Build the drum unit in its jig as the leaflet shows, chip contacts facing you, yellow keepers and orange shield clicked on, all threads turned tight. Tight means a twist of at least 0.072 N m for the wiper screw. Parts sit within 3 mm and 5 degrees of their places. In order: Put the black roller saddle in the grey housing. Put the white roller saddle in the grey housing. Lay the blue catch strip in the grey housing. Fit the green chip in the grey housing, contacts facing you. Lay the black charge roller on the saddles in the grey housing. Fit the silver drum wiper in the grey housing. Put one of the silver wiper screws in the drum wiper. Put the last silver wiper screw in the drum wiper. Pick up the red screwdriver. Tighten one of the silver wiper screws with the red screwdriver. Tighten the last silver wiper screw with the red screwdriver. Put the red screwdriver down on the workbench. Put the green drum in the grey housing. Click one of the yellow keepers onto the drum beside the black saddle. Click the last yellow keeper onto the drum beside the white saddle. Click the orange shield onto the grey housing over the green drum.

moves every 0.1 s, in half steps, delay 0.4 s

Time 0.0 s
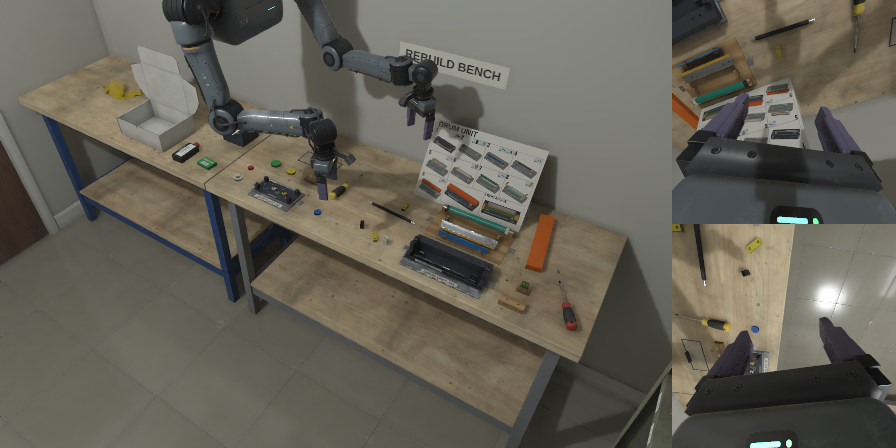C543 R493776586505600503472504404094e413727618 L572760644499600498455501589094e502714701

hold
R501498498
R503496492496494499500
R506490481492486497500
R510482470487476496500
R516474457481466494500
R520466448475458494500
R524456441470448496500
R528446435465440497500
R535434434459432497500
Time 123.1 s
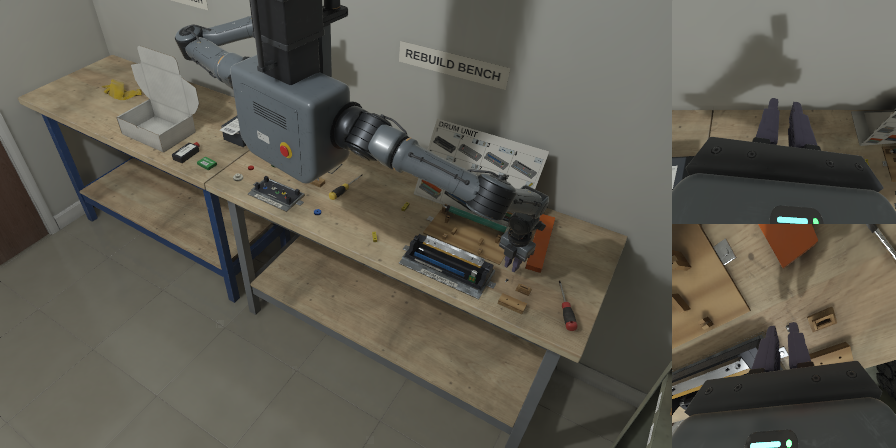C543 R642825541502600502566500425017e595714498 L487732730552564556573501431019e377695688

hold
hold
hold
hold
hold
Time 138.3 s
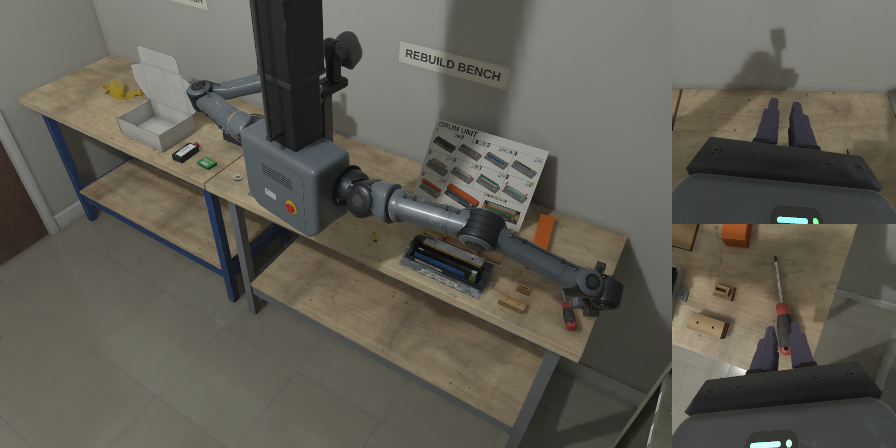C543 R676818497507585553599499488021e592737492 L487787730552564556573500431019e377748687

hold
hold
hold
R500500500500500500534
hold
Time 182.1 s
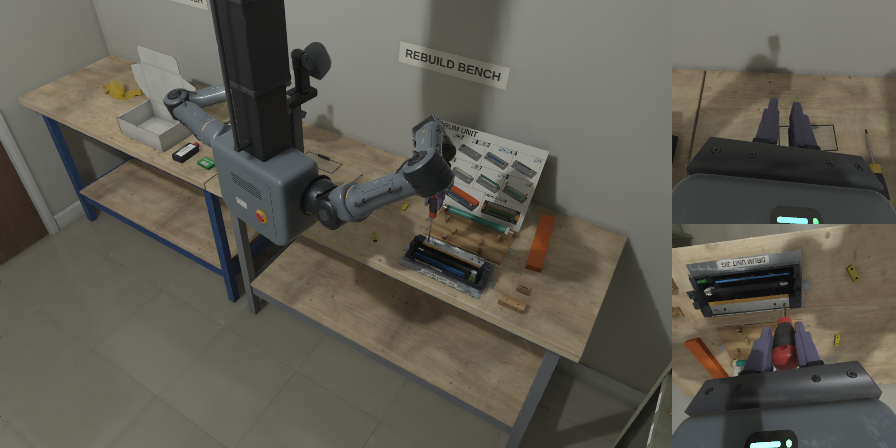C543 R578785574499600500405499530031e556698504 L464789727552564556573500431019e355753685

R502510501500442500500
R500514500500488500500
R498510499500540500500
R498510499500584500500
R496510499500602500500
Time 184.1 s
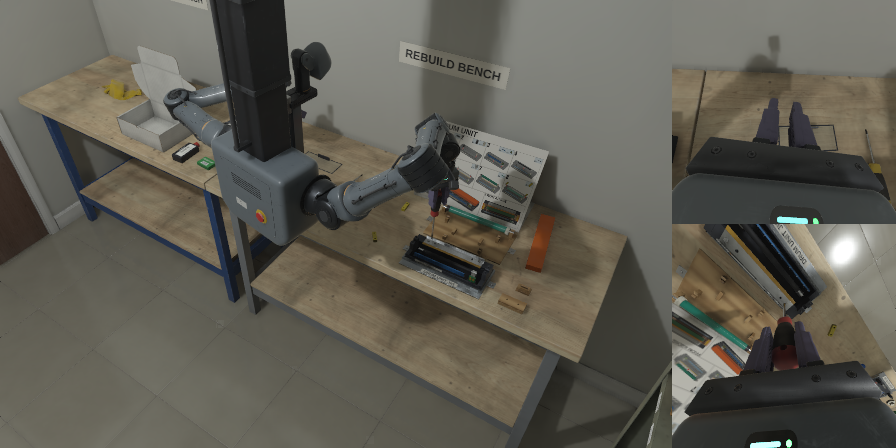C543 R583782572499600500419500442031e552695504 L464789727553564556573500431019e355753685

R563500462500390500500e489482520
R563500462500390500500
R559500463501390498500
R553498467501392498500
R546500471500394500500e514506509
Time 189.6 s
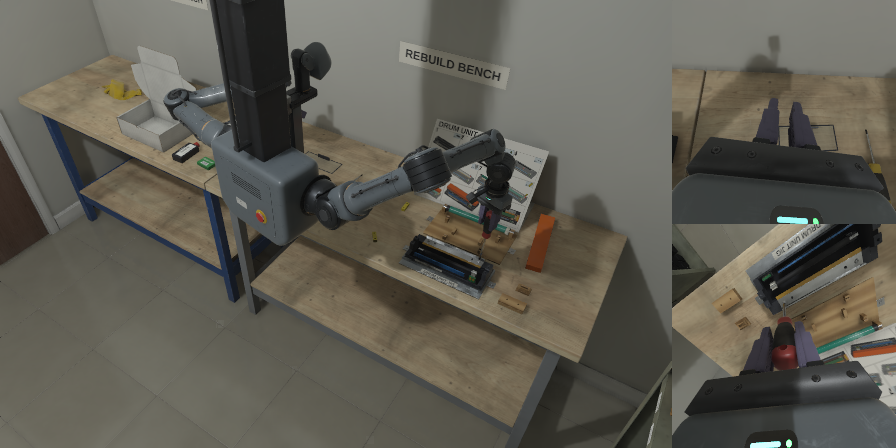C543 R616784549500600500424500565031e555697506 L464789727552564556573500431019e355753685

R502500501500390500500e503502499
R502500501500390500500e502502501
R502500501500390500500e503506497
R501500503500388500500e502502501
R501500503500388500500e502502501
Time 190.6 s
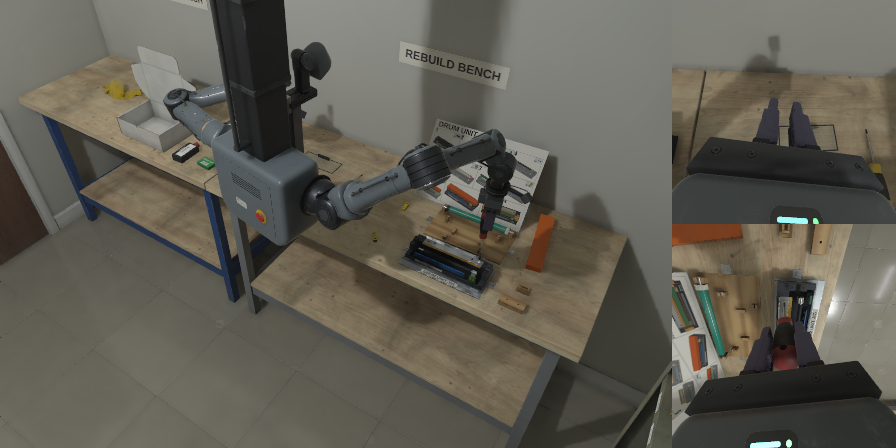C543 R617784549500600500486500401031e556697507 L464789727552564556573500431019e355753685

R499498502500390500500e500500500
R497500501500388500500e501500498
R497502501500388500500
R498506499500398500500e500502500
R498510499500438500500
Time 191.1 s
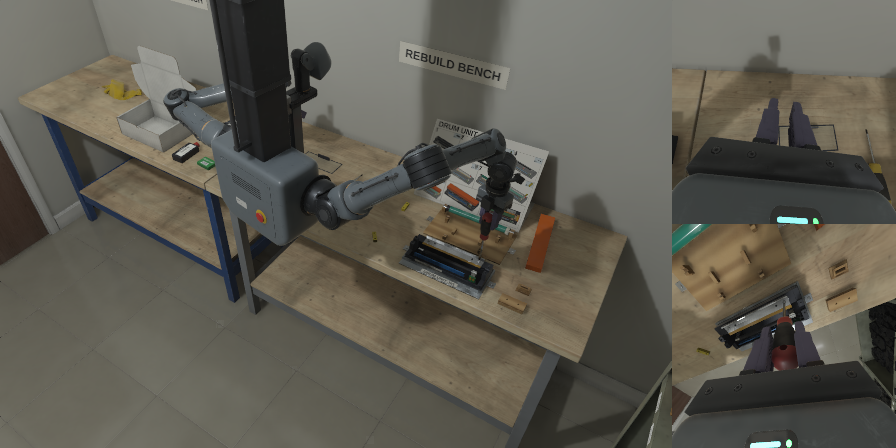C543 R617784550500600500574500432031e556697507 L464789727552564556573500431019e355753685

R500512500502486501500
R502510501499544502500
R502508501499590502500
R501508498500610500500
R499508497500614500500e509518486
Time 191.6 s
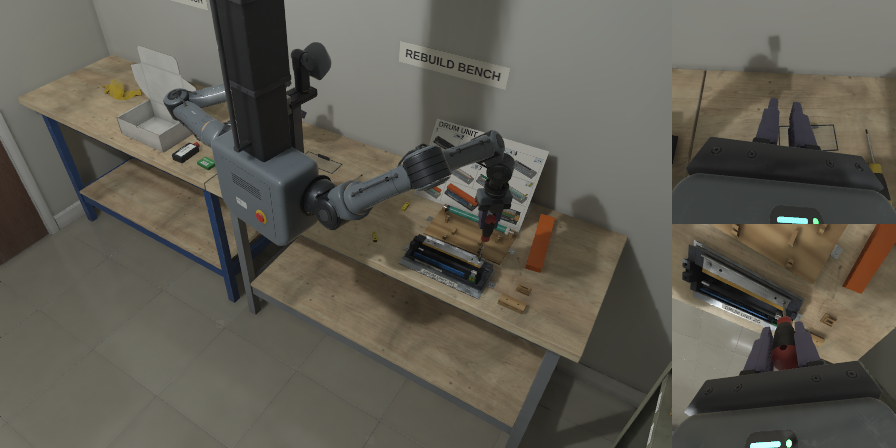C543 R616786550500600500600500505031e556698506 L464789727552564556573500431019e355753685

R499510497500614500500e502506494
R501510498500614500500e503506497
R499510497498614499500e503504497
R499510497498616499500e501500498
R499510497500616500500e502504494
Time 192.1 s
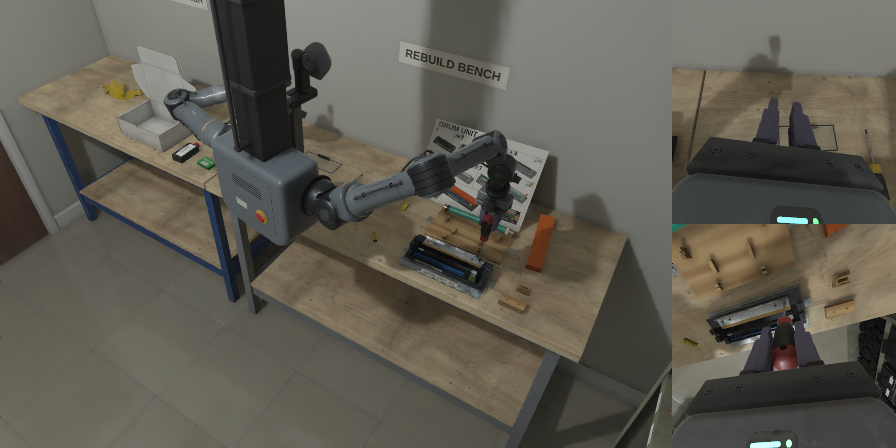C543 R617786550500600500561500420031e558701504 L464789727553564556573500431019e355753685

R497510497500614500500e500506494
R497510497500614500500e500506494
R497510497500614500500e499502497
R496510499498614499500e501504496
R496510499498614499500e501502498
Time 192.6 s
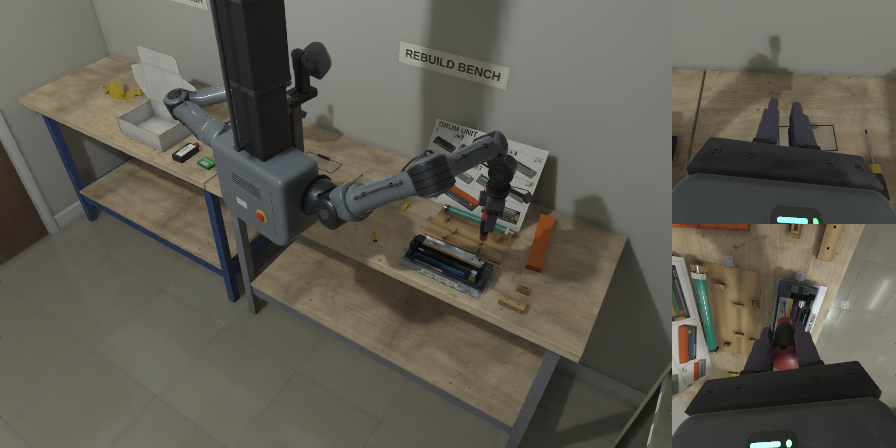C543 R617786549499600500468500405031e558701504 L464789727553564556573500431019e354752685

R496510499500616500500e502504494
R496510499500616500500e501504496
R496510501498614499500e501502498
R496510501498614499500e503502499
R497510501500614500500e503504499
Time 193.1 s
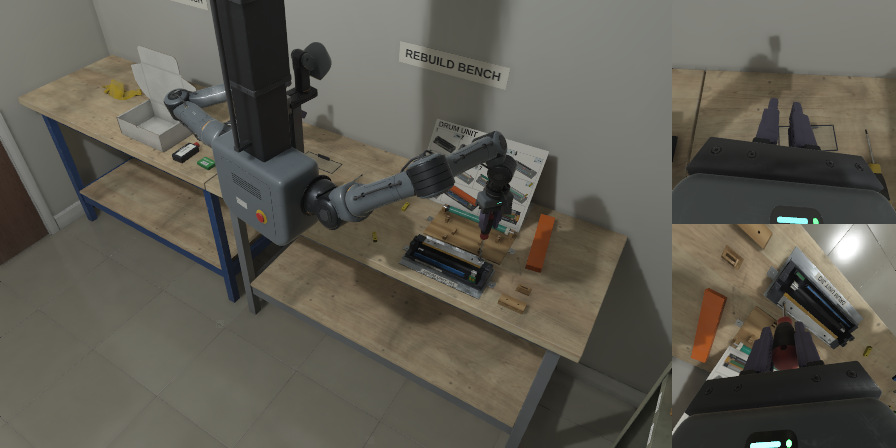C543 R617786549500600500401500484031e558701504 L464789727553564556573500431019e355753685

R497510501500614500500e503506497
R497510501500614500500e506510494
R497510501500608500500e503504497
R498510499500568500500
R498510499
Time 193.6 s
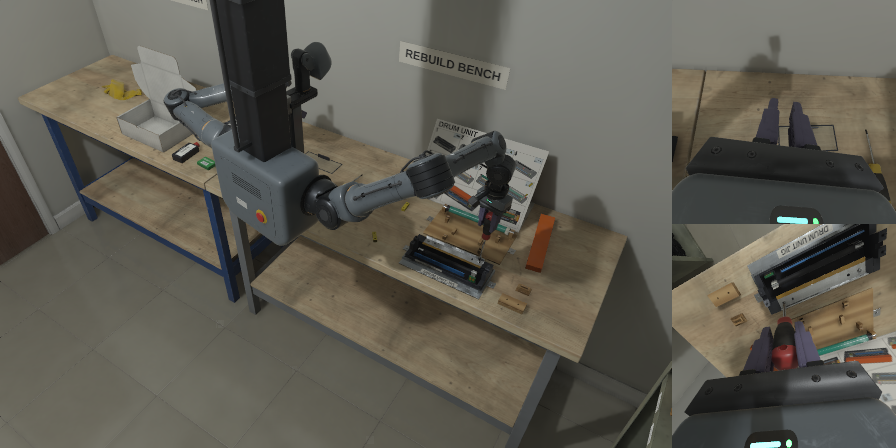C543 R616786549500600500439500579031e558701503 L464789727552564556573500431019e355753685

hold
R498510499500502500500
R498508499
R498500499
R498490499500494500500
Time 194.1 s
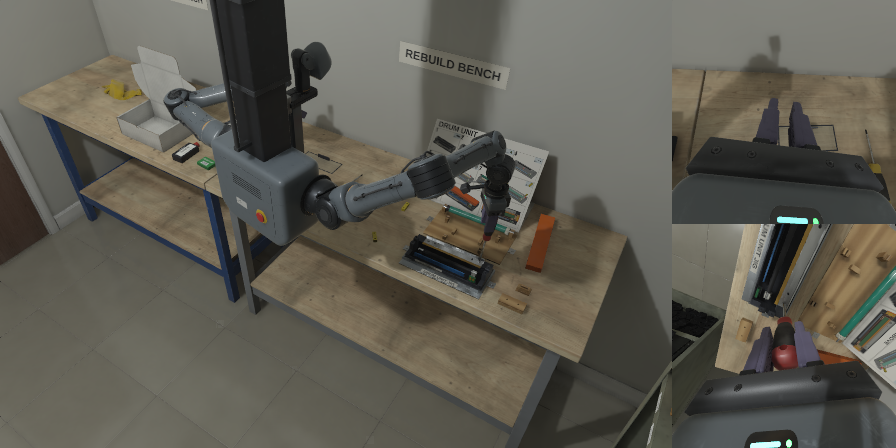C543 R616786550500600500496500600031e558702503 L464789727553564556573500431019e355753685

R498488499500454500500
R501494498500410500500e484474516
R501498498500392500500
R501500498500390500500e494490506
R503500497500390500500
R503500499500390500500e499500502
R502498501500390500500e503504499
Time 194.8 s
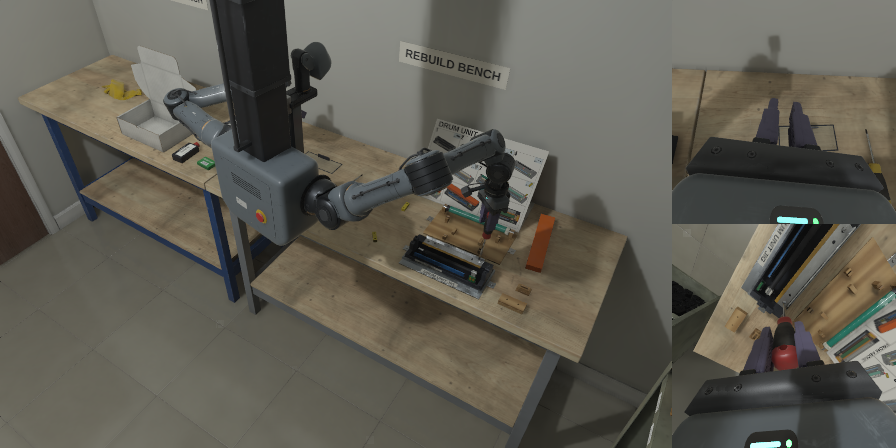C543 R616784549500600500462500592031e556699505 L464789727552564556573500431019e355753685

R503500499500388500500e500500500
R503500499500388500500e500500500
R502500501500390500500e499498502
R501500503500390500500e502502501
R501500503500388500500e503506497
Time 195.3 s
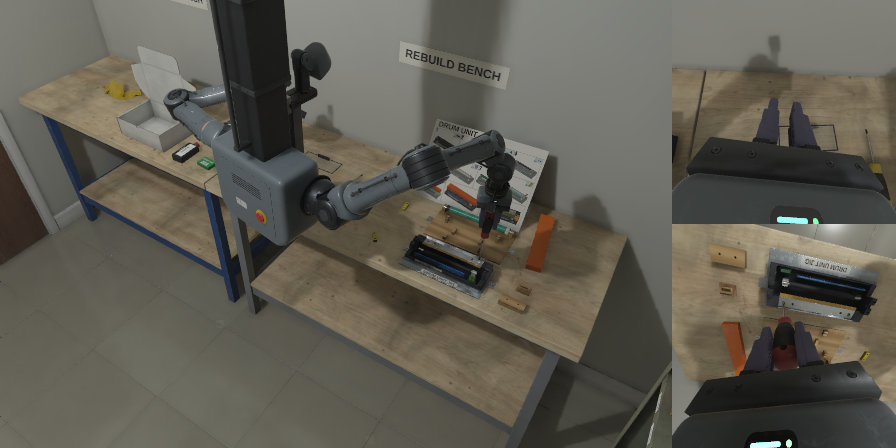C543 R616784549500600500401500511031e555697506 L464789727552564556573500431019e355753685

R501500503502388501500e500500500
R502498501500390500500e503500499
R502498501500390500500
R501500503500388500500e500500500
R499500504502388501500e501506496
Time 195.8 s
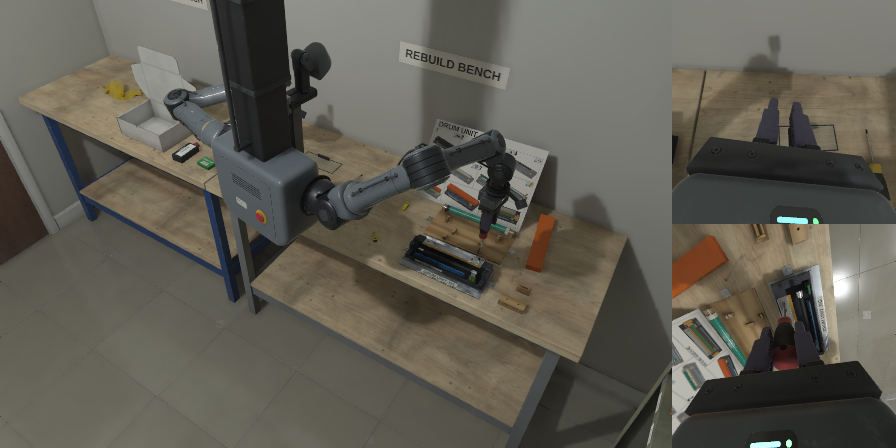C543 R617785549500600500452500412031e555697507 L464789727552564556573500431019e355753685

R499500502502390501500e501502498
R500498500500390500500e501502498
R499500502500388500500
R497502501500388500500e497498501
R497504501500398500500e501502496
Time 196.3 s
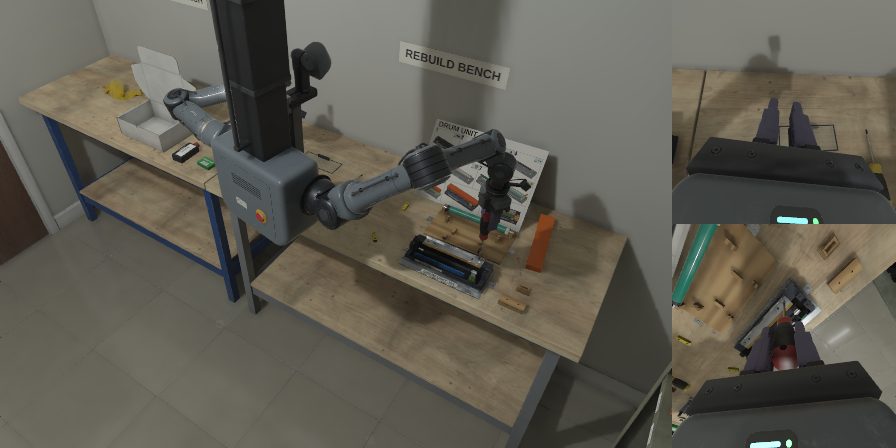C543 R617785550500600500554500416031e556697507 L464789727552564556573500431019e355753685

R497510501500438500500
R500514500500486500500
R501510498500544500500
R501510498500590500500
R501510498500608500500e513522487
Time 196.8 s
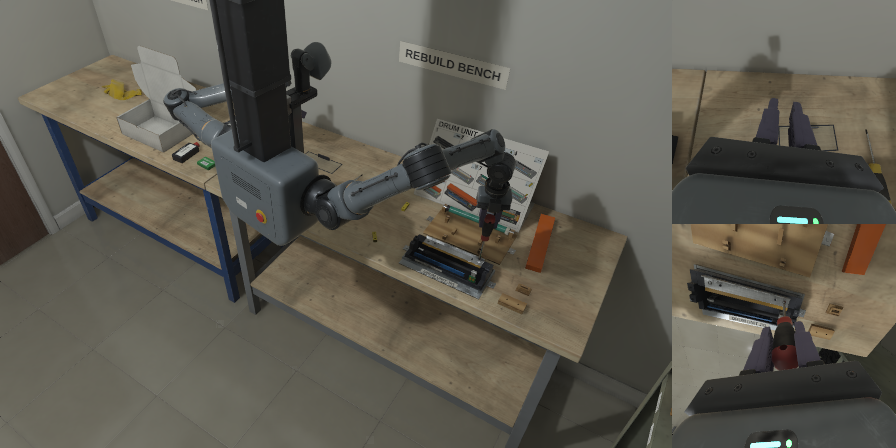C543 R616785550500600500600500499031e556697507 L464789727552564556573500431019e355753685

R501510498500612500500e513522487
R501510498500614500500e507512492
R499510496500614500500e504508493
R499510496500614500500e502506494
R499510497500614500500e501506496
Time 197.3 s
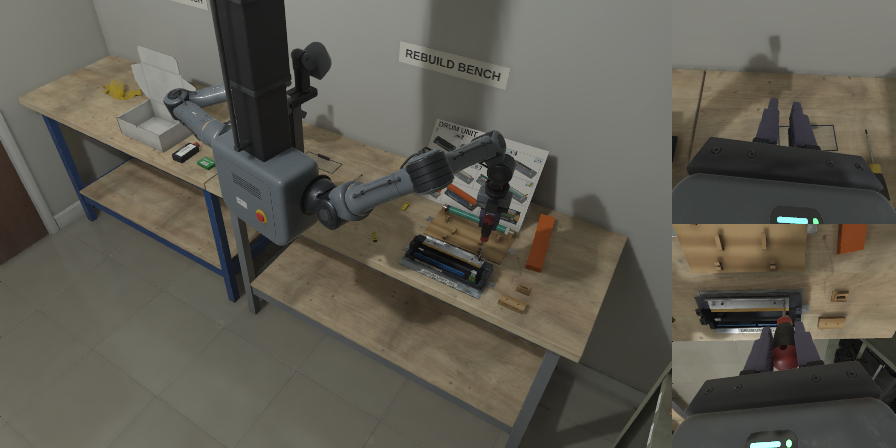C543 R617786550500600500581500441031e558701505 L464789727552564556573500431019e355753685

R499510497498614499500e501502498
R497510497498614499500e504506495
R497510497500614500500e499502496
R497510497500614500500e499502496
R497510497500612500500e501504496
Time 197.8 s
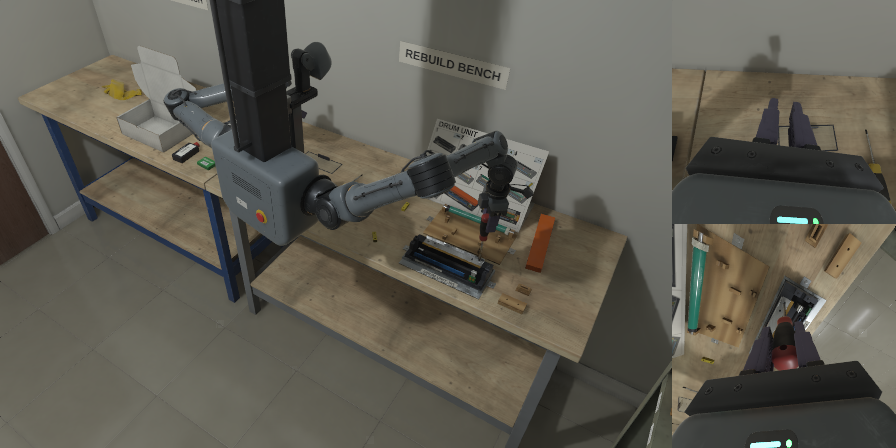C543 R617786549500600500497500400031e558702504 L464789727552564556573500431019e355753685

R496510499498612499500e503506497
R496510499498614499500e501504498
R496510499500614500500e500500500
R496510499500614500500e501502496
R496510501498614499500e503502499
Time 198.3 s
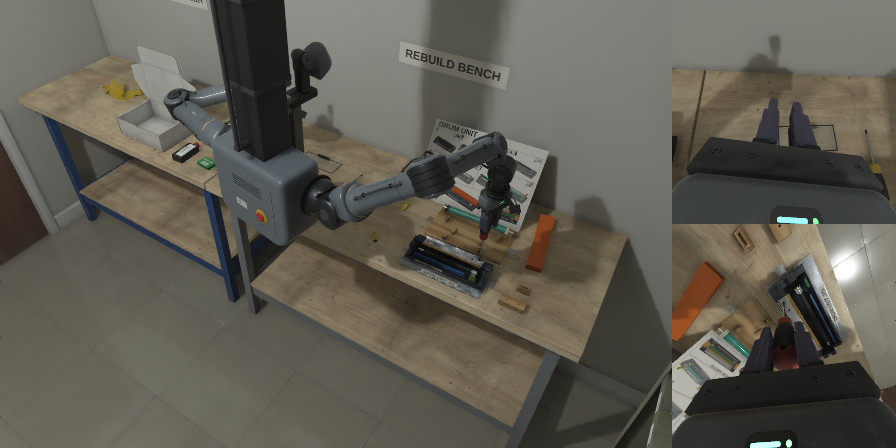C543 R617786549500600501411500455031e558701503 L464789727552564556573500431019e355753685

R496510501498614499500e503506497
R497510501500614500500e503504499
R497510501500614500500e503504499
R497510501500606500500e508514494
R498510499500564500500
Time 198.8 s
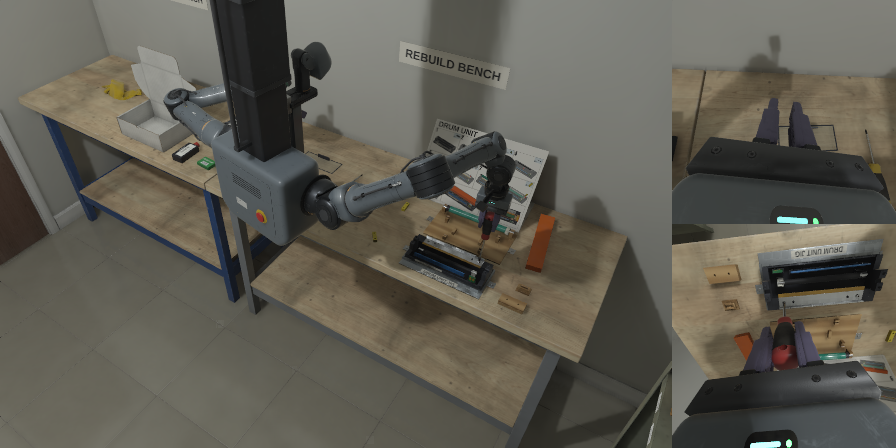C543 R616786549500600500418500557031e558701503 L464789727553564556573500431019e355753685

R498510499500522500500
R498510499500506500500
hold
hold
R498500499
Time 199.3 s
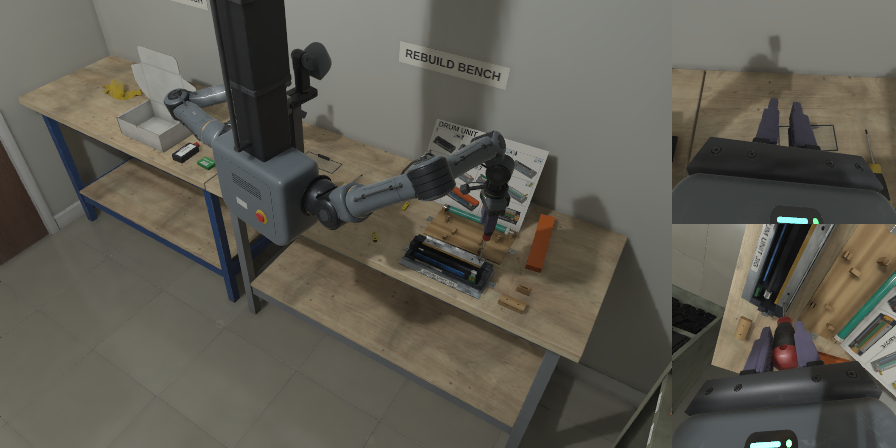C543 R616786550500600500494500600031e558703503 L464789727552564556573500431019e355753685

R498492499500494500500
R499490497499454502500
R501492498499410502500
R503498499500392500500
R501500498500390500500
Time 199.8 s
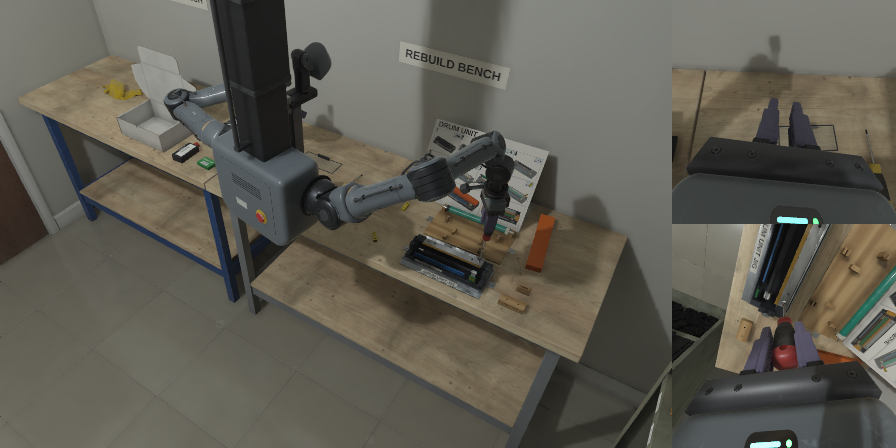C543 R616786549500600500494500600031e558703502 L464789727552564556573500431019e355753685

R501500498500390500500e492488506
R503498499501390498500
R503498499500390500500e497496501
R503500499500388500500e502500501
R502502501500388500500e502502501
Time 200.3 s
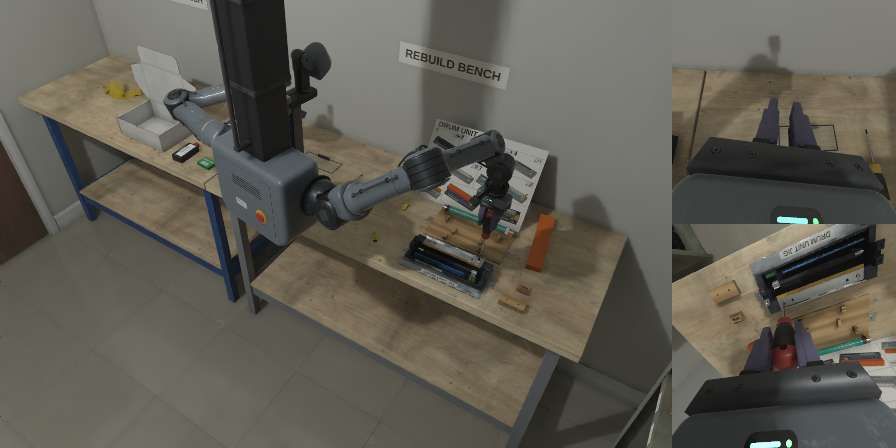C543 R616785549499600500420500560031e556698506 L464789727552564556573500431019e355753685

R502500501500390500500e502502501
R504500501500390500500e502502501
R504498501500388500500e503502499
R501498503500388500500e502502501
R501500503502390501500e499500502
